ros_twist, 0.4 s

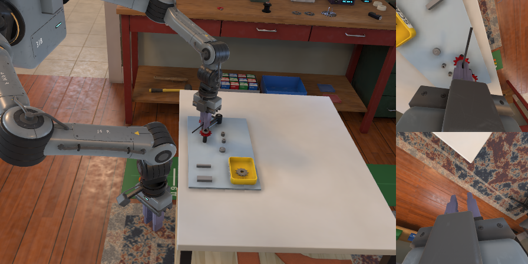R 480 -344 111, 0 0 -100, 81 -59 0, 25. L 565 168 102, 0 0 -100, -88 47 0, 3. Base. Camera 642 -1099 984, -6 81 -59, 99 13 7

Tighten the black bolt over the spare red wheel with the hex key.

right_twist: {linear: {x: 0.000, y: 0.000, z: 0.000}, angular: {x: 0.00, y: 0.00, z: 0.00}}
right_gripper: {position: 0.025}
left_twist: {linear: {x: 0.020, y: 0.001, z: 0.000}, angular: {x: 0.00, y: 0.00, z: 2.21}}
left_gripper: {position: 0.000}
cmd_vel: {linear: {x: 0.000, y: 0.000}, angular: {z: 0.000}}
